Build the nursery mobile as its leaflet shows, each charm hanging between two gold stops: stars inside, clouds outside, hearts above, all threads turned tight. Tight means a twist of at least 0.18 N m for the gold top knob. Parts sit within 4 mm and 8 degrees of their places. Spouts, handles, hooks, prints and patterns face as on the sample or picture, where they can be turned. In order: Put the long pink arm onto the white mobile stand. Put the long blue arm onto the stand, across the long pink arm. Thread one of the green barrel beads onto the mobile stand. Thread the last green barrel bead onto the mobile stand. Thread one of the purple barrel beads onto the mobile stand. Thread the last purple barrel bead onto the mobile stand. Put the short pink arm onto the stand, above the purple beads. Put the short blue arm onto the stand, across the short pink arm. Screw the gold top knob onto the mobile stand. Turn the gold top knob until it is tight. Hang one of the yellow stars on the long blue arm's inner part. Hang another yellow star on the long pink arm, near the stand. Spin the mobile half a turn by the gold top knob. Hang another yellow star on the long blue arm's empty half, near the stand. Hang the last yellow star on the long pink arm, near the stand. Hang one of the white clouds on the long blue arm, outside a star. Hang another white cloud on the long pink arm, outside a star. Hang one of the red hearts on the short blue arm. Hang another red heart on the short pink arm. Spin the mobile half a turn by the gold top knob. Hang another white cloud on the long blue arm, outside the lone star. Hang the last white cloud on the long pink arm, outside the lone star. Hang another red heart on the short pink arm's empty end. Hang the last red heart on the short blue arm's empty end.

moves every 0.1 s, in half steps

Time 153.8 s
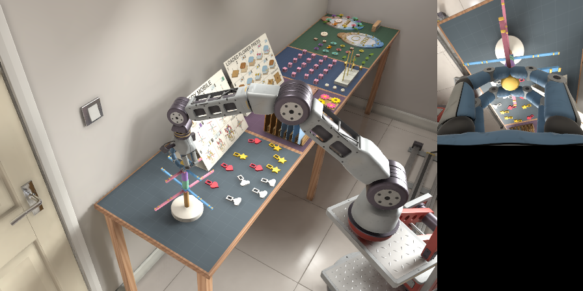C541 R473762518500600500445500584000t519493629i518508629m482506629r482494630e561673494

R498514500498620500500
R500514500498620500500
R500514500500620498500
R498514500500620498500
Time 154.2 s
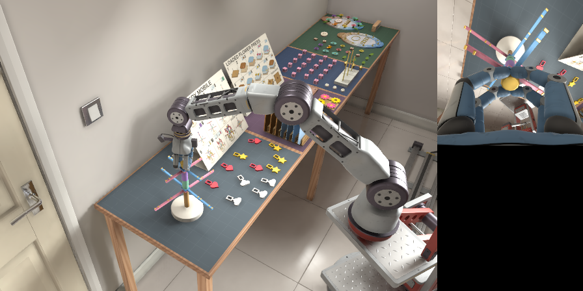C541 R473762517500600500525500597000t519493629i518508629m482506629r482494630e561673494

R498514500500620500500
R500514500500620500500
R500514500500620500500
R500514500500614500500
